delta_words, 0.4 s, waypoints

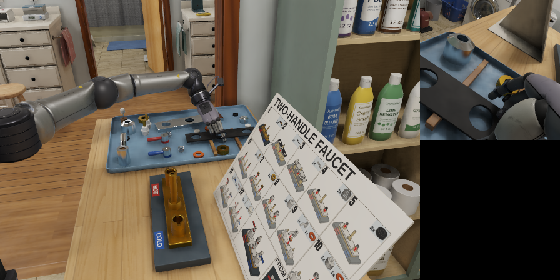R 31 536 965, 37 93 7, 19 0 -98, 44, tips 13 1 105, 13 78 105, 5 36 62, -8 34 56. Base. Camera 1438, -1 50 86, 100 1 0

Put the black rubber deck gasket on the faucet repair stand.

R right 0 close 10t500507500i500490500m500500501r500500500 B500500500
